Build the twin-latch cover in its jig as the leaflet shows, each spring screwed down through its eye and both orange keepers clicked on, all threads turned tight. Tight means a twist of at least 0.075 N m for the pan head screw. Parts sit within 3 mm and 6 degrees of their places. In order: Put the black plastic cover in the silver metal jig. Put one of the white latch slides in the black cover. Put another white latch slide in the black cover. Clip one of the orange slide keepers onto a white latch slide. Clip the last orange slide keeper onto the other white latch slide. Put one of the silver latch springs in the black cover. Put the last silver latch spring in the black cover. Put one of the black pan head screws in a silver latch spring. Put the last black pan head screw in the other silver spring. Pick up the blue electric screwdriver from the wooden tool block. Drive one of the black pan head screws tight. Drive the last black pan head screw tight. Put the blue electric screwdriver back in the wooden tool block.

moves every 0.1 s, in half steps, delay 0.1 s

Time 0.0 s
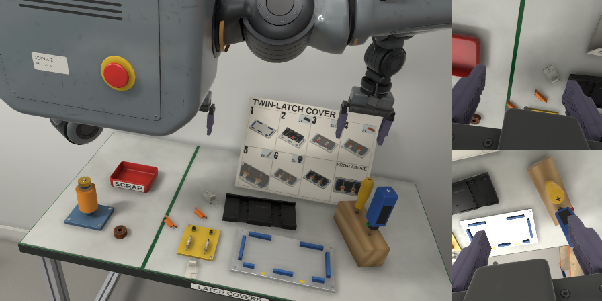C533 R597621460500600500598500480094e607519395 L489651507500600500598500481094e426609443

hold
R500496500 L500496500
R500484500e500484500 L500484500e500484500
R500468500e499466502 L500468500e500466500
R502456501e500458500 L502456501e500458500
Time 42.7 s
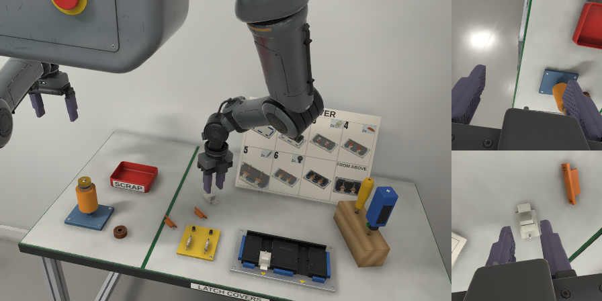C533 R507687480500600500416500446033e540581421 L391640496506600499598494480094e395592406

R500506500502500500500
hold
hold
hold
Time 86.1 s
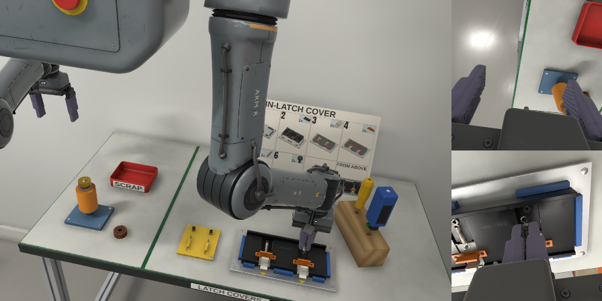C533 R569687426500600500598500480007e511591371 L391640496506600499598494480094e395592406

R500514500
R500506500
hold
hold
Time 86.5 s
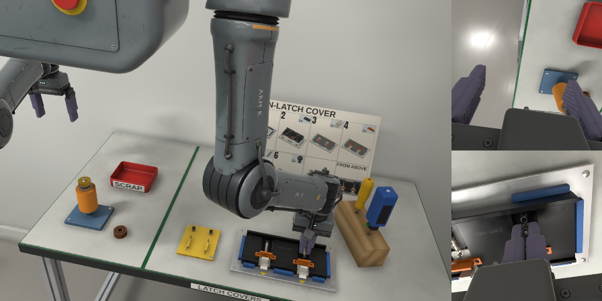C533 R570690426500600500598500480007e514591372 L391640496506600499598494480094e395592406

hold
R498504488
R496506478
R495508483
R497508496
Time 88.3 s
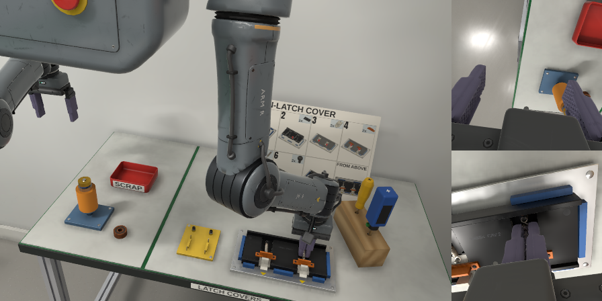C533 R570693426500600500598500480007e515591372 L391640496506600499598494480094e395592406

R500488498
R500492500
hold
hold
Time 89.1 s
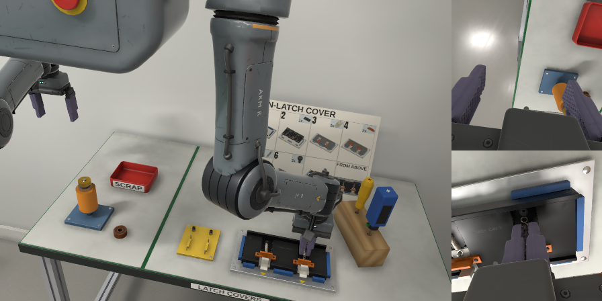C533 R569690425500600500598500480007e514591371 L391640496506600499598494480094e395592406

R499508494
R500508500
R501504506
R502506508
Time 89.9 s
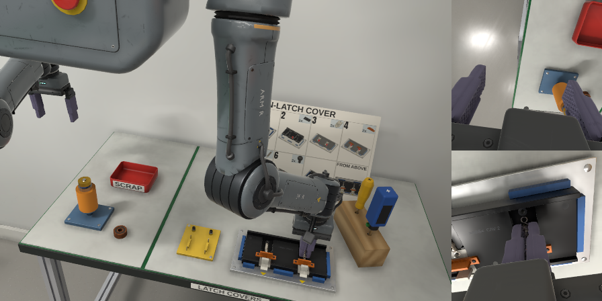C533 R570692425500600499598500480007e515591371 L391641496506600499598494480094e395592406

hold
hold
R497502505
R498490500
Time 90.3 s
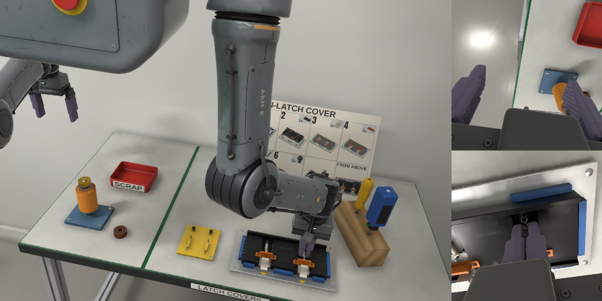C533 R569692426500600500598500480007e515591372 L391641496506600499598494480094e395592406

R500486500
R500490500
hold
hold
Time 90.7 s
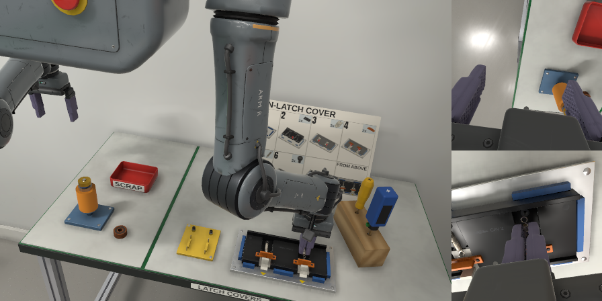C533 R569690426500600500598500480007e514591371 L391640496506600499598494480094e395592406

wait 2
R502504500500502500500
R502508500
R502508500
R500508500
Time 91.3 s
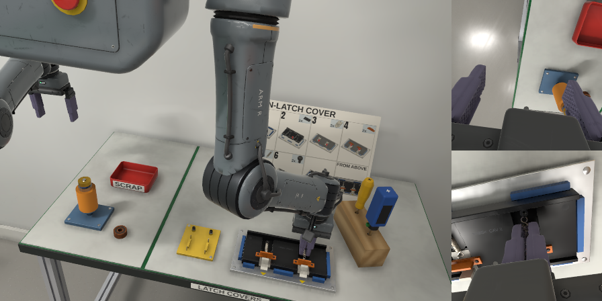C533 R569691425500600500598500479007e514591372 L391640496506600499598494480094e395592406

R500508500
R500506500
hold
R500502500
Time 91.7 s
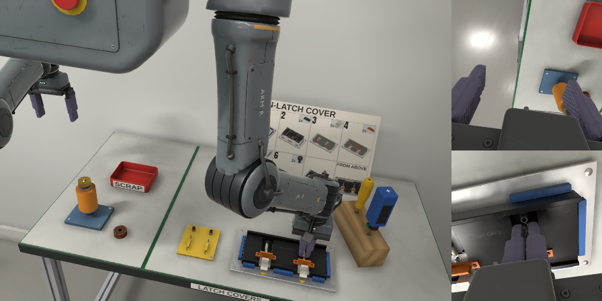C533 R570692425500600500598500480007e515591372 L391640496506600499598494480094e395592406

hold
hold
R500502500502500500516
hold
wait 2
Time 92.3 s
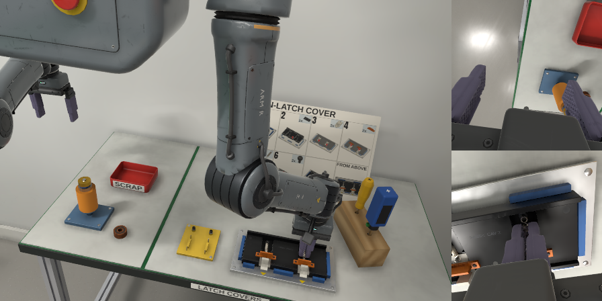C533 R570692425500600500598500479007e515591372 L391640496506600499598494480094e395592406

hold
hold
hold
hold
R500498498488496502500
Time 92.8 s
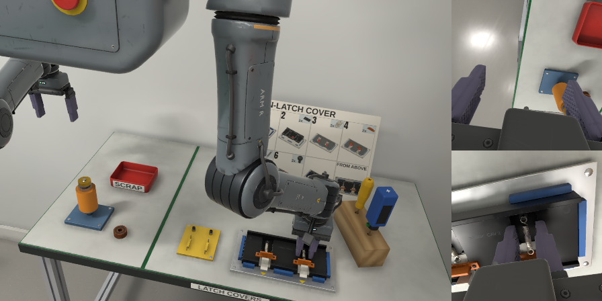C533 R570693426500600501598500480023e515591372 L391640496506600499598494480094e395592406

R499498496478494504500
R502498500486496503500
hold
hold
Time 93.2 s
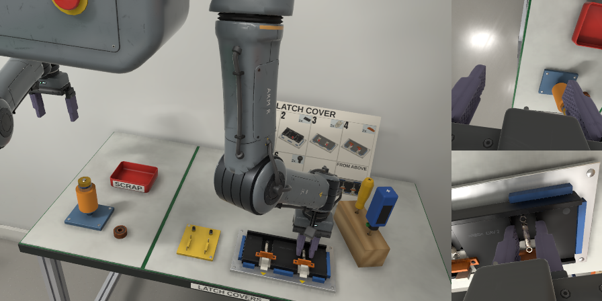C533 R570692425499600491598500482023e518591374 L391640496506600499598494480094e395592406

hold
R500500502500500500478
hold
hold
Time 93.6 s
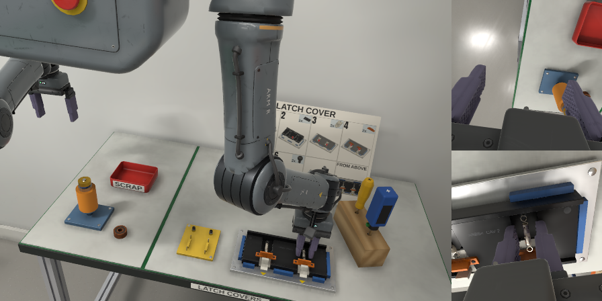C533 R570692425498600491598500483023e518591374 L391640496506600499598494480094e395592406

hold
hold
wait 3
R500498500
R500496502502500500500
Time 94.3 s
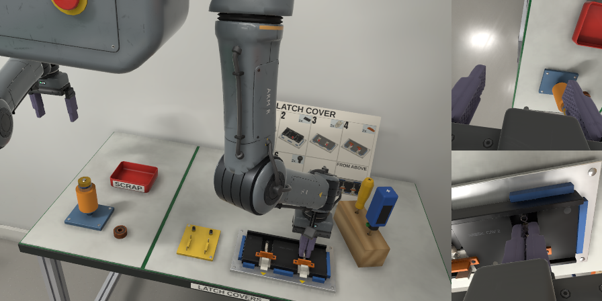C533 R570692425498600491598500483007e518591374 L391640496506600499598494480094e395592406

R498496502512500498500
R498496502522502496500
R500496500524504495500
R503496504522502496500e469498490
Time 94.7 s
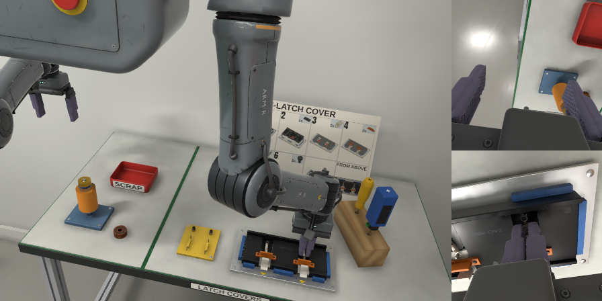C533 R569692426500600499598500482007e515591372 L391640496506600499598494480094e395592406

R503496504514500497500
hold
hold
hold
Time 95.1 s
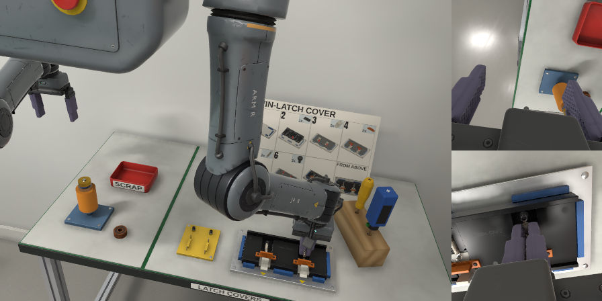C533 R570691426502599510598500481007e511591370 L391640496506600499598494480094e395592406

hold
R498502500
R498506502
R500506500
R500506500
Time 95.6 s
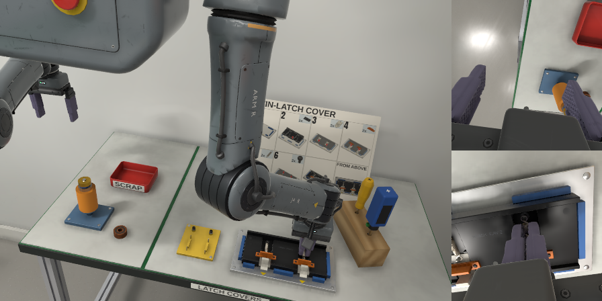C533 R570692426502600510598500481007e511591370 L391640496506600499598494480094e395592406

R500506500
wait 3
R500500500500500500516
hold
hold
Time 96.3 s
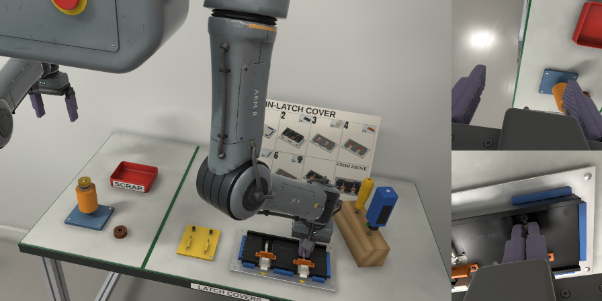C533 R570693426502600510598500481007e512591371 L391640496506600499598494480094e395592406

hold
hold
hold
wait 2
R500480500
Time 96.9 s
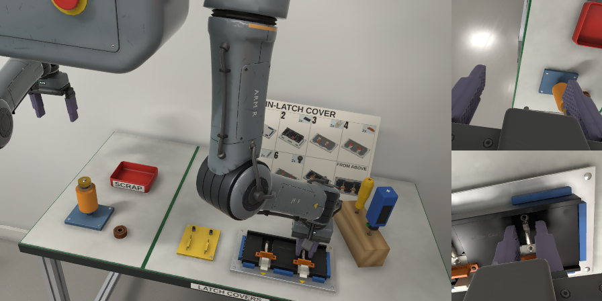C533 R570693426502600510598500481023e512591371 L391640496506600499598494480094e395592406

R492464502
R459472508498500500500
R422488518496500501500
R405496523496500501500
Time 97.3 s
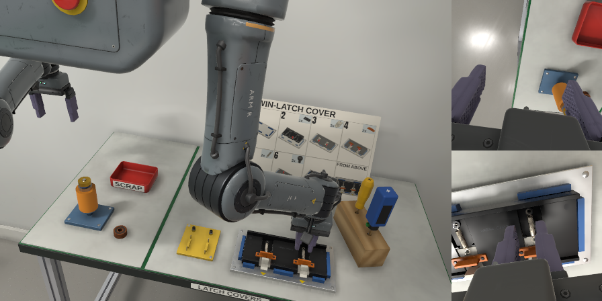C533 R566687427502600509598500481023e507590368 L392641496506600499598494480094e395592406

R403500524496500501500
R405500523496502501500
R403500524496500503500
R403500524496500503500
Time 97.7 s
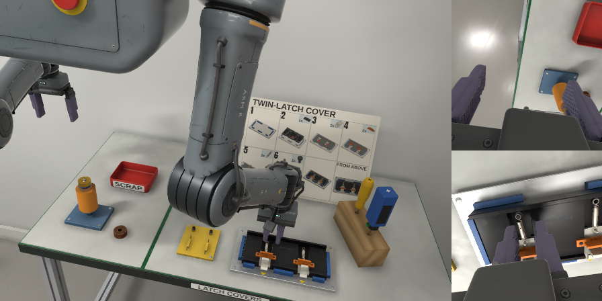C533 R545687432502600506598499480023e500588363 L391640496506600499598494480094e395592406

R405502523496500501500
R405502525496500501500
R405502523496500501500
R411510522496500501500
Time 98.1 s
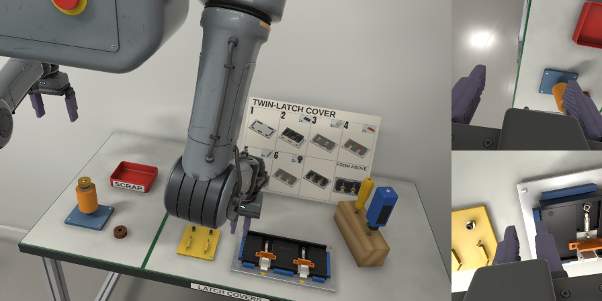C533 R523687438501600503598500481023e499587361 L391640496506600499598494480094e395592406

R424522517496500501500
R454528513
R481530506498500500500
R496522501
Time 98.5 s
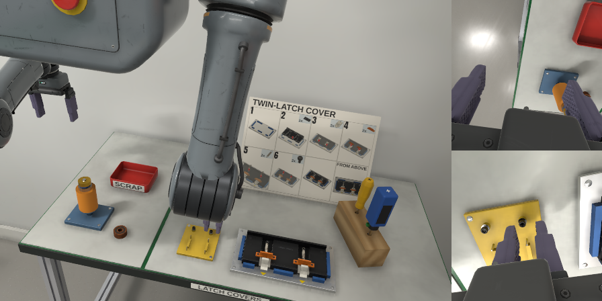C533 R507691442500600501598500480023e500588365 L391640496506600499598494480094e395592406

R500512500
hold
R500502500
hold
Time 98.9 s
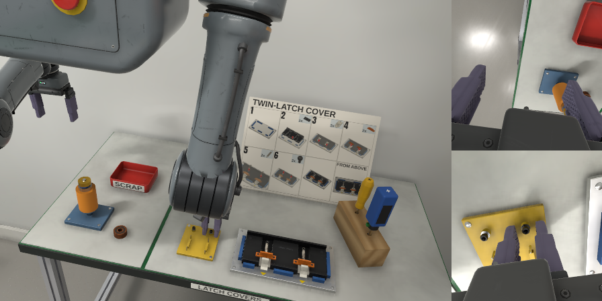C533 R507694442500600500598500480023e499589367 L391640496506600499598494480094e395592406

hold
hold
R500498500500500500478
hold
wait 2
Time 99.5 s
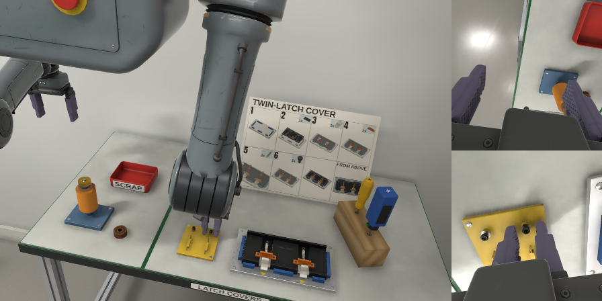C533 R506694442500600500598500480016e499589367 L391640496506600499598494480094e395592406

hold
hold
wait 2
R500490500
R502478500
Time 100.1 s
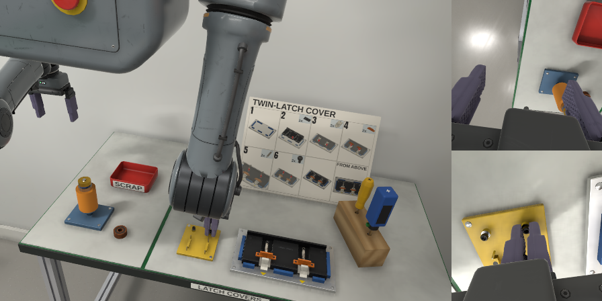C533 R506694442500600500598500480008e499589367 L391640496506600499598494480094e395592406

R518466496
R540460494
R567472491
R587486489
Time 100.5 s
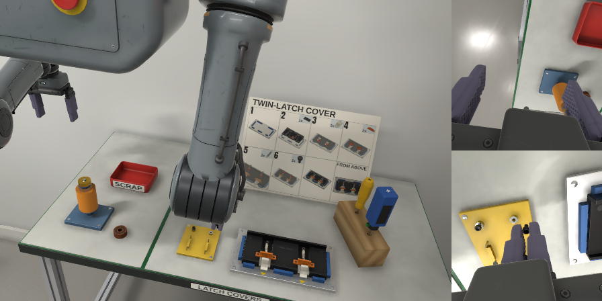C533 R511687441500600500598500481008e500588363 L391640496506600499598494480094e395592406

R595496487
R596498489
R592500490
R586500489
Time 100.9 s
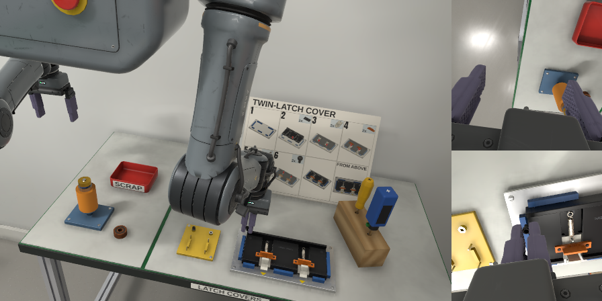C533 R534685438500600500598500481008e501588364 L391640496506600499598494480094e395592406

R564500491
R540500496
R520504496
R508506498
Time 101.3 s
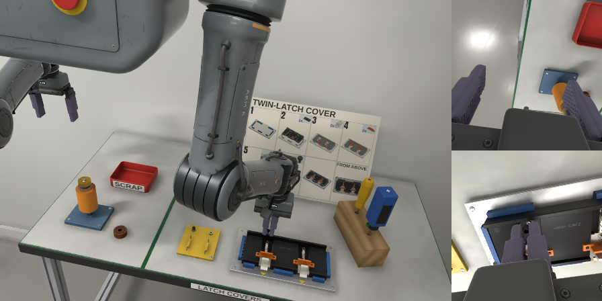C533 R545686437500600500598500480008e502590368 L391640496506600499598494480094e395592406

R500504500
hold
hold
hold
R496508493
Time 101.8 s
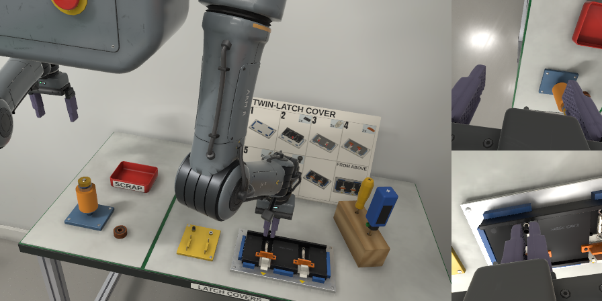C533 R546686436500600500598500480008e503590368 L391640496506600499598494480094e395592406

R495516485
R495518487
R498516492
R500512498
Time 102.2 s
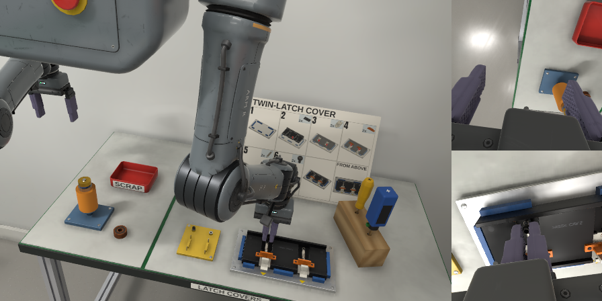C533 R545689434500600500598500480008e503590368 L391640496506600499598494480094e395592406

hold
R500504500
hold
R500502502
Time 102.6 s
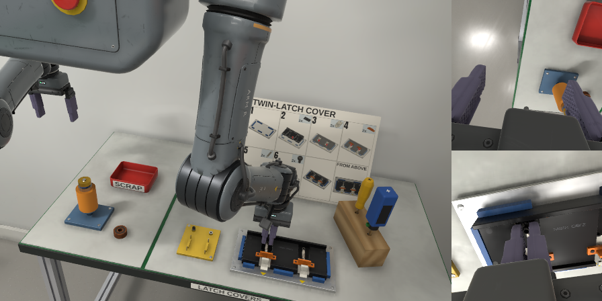C533 R545691434500600500598500480008e503590368 L391640496506600499598494480094e395592406

R500500502
R502500502
R502502502
hold
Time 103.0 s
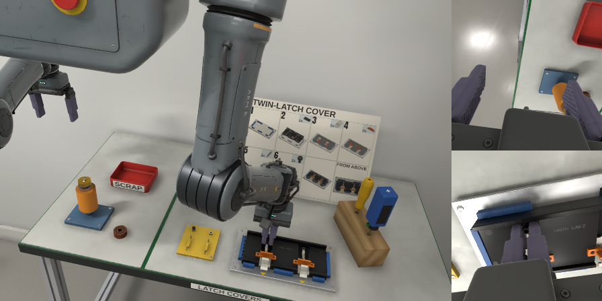C533 R546691434500600500598500480008e504590368 L391640496506600499598494480094e395592406

hold
hold
R500502500
hold
R500504500
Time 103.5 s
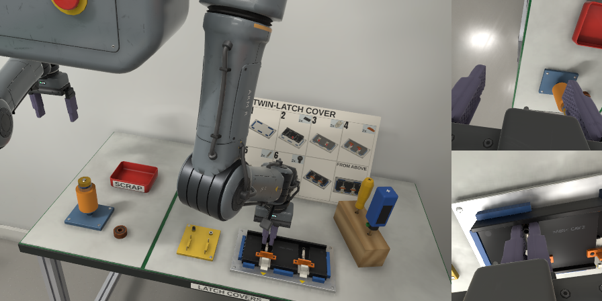C533 R546692434500600500598500480008e504590369 L391640496506600499598494480094e395592406

R500504500
R500504500
hold
hold
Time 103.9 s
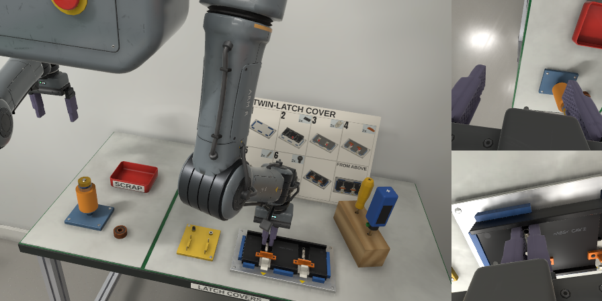C533 R546692434500600500598500480008e504590369 L391640496506600499598494480094e395592406

R500500500500500500514
hold
hold
hold
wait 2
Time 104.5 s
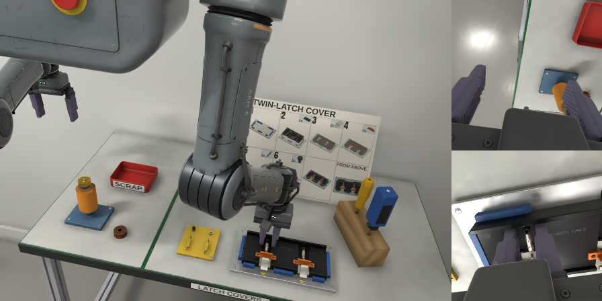C533 R546692434500600500598500480022e504590369 L391640496506600499598494480094e395592406

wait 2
R500480500
R494464501
R461472508e476492482
R424488515
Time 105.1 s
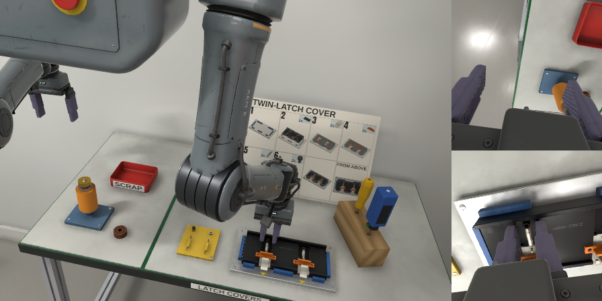C533 R545688434500600500598500480022e503589367 L391640496506600499598494480094e395592406

R404496517
R405500517
R406500519
R404500519
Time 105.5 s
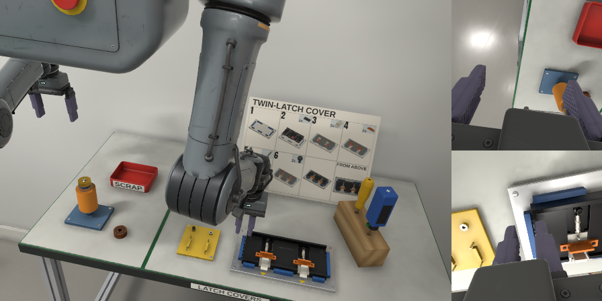C533 R526687438500600500598500480022e500588363 L391640496506600499598494480094e395592406

R404500517
R405504517
R412512518
R425522515
